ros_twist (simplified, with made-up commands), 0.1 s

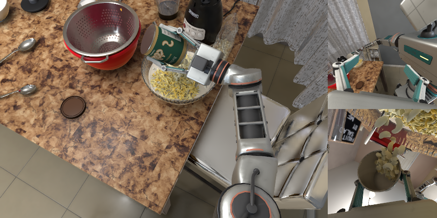R 667 -552 219, 67 74 -1, -59 52 -62, 82. L 383 108 472, -30 -92 -24, -85 38 -37, 144. Camera 196 -508 738, 45 -4 -89, -16 -99 -4

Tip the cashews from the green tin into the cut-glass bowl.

right_twist: {linear: {x: -0.004, y: -0.016, z: 0.031}, angular: {x: 0.23, y: -0.07, z: 0.00}}
right_gripper: {position: 0.072}
left_twist: {linear: {x: 0.000, y: 0.000, z: 0.000}, angular: {x: 0.00, y: 0.00, z: 0.00}}
left_gripper: {position: 0.144}
